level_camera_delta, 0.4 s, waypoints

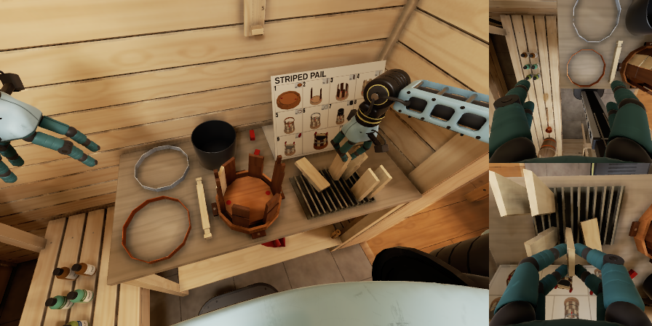R 305 490 389, 0 100 0, -97 0 -25, 5, tips 18 -10 130, 19 11 130, -19 11 130, -19 -10 130. L -355 308 225, 0 100 0, 96 0 26, 112, tips 19 66 131, 19 -66 131, -19 -66 131, -19 66 131. Base. Head -15 54. Camera 1461, 0 81 58, 100 0 0

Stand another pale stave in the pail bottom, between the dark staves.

R436422502499464500495t500513493i500479489m500479489r500521488 L500500500 B500500500
